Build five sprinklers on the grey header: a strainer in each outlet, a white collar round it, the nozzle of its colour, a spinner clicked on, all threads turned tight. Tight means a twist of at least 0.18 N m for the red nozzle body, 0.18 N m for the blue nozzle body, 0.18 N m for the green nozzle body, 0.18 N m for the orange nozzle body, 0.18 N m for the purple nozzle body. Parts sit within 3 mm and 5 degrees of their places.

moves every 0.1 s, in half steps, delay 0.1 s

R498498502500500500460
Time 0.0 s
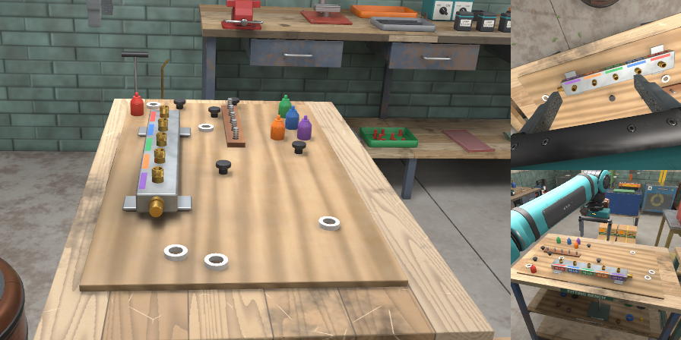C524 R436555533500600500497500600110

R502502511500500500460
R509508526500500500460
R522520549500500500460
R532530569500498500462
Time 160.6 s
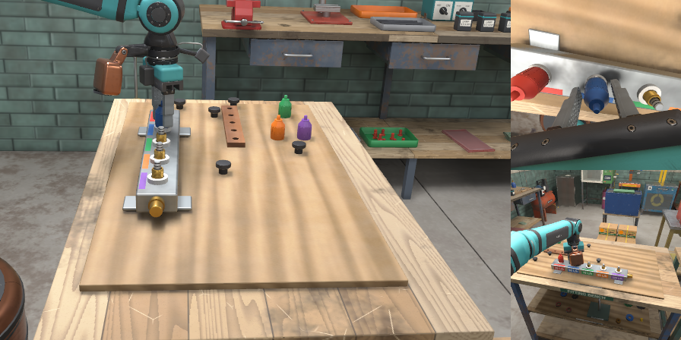C524 R457615570500600500549500413045

R545460545500442500500
R567466567500426500500
R585474582500412500500
R591480592500406500500
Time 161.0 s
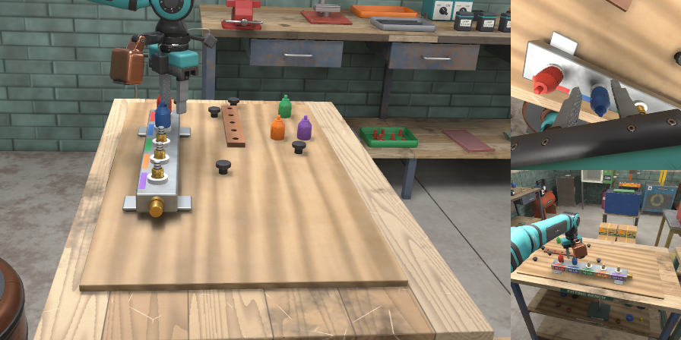C524 R466608578500600500578500437045

R595484594500402498500
R595488594502402498500
R595492594502402498500
R597494595502402500500
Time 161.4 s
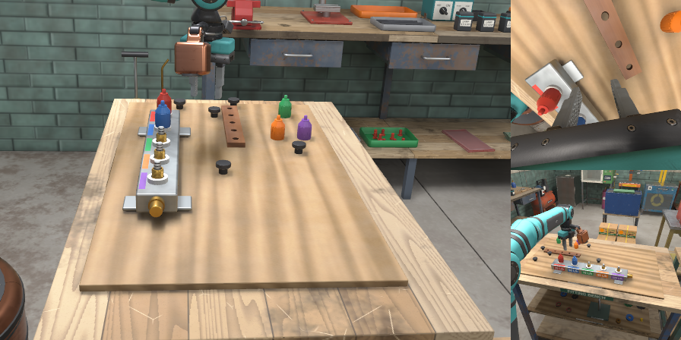C524 R483605595500600500600500493045

R597498595500402500500
R596500597500402498500
R595502594502402498500
R595504594502402498500
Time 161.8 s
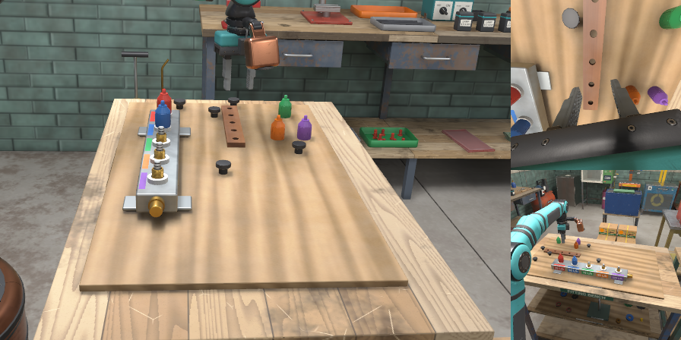C524 R500605612499600499586501551045

R597508593502402498500
R591514590502402498500
R583518580502402500500
R565522565502410500500
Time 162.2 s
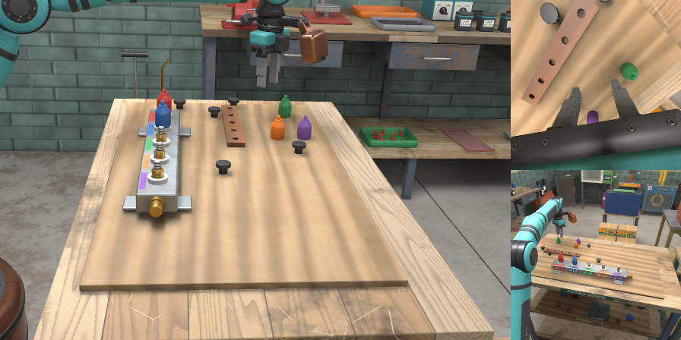C524 R515607627500600500548501588045

R549528545500422498500
R528528527502442498500
R512522512502460498500
R504512503502478500500
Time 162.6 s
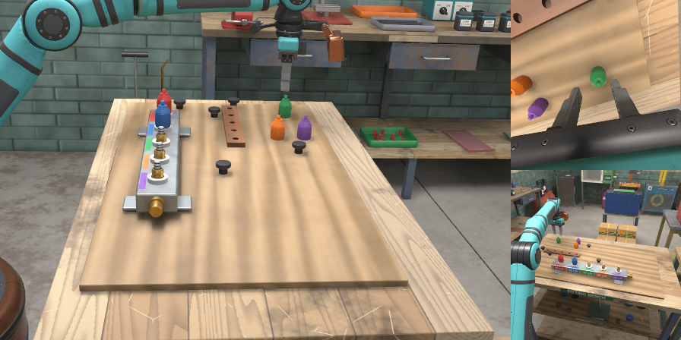C524 R525612636500600499500501600045

R500504498500490500500
hold
hold
hold
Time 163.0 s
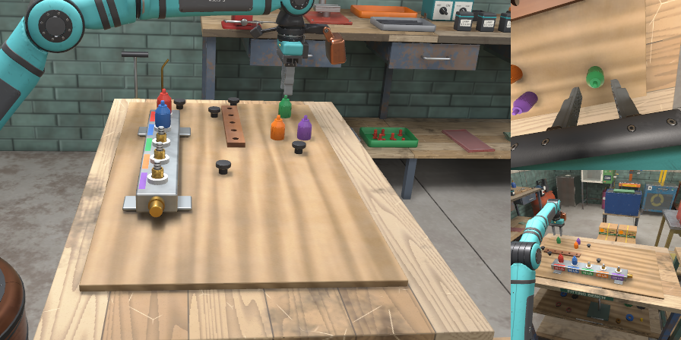C524 R526614637500600500490500600045

hold
hold
R497496495
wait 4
R498512498
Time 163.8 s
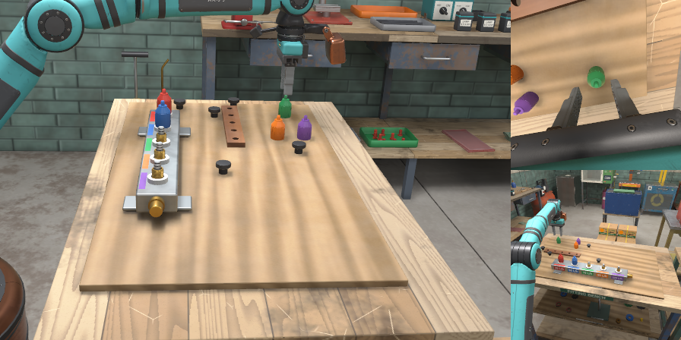C524 R526614637500600500490500600045

R498526498
R498548498
R498558500
R496558499
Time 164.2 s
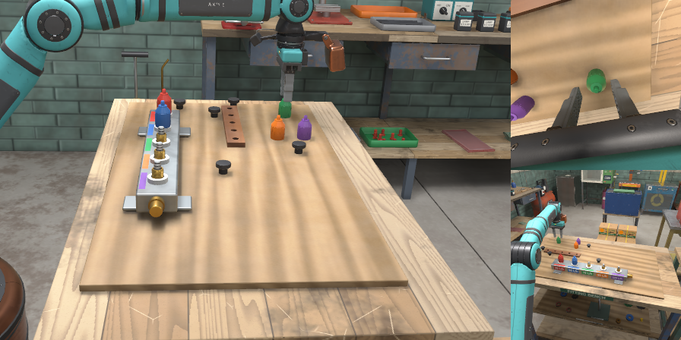C524 R526620636500600500490500600045

R498546500
R498530498
R498516498
hold
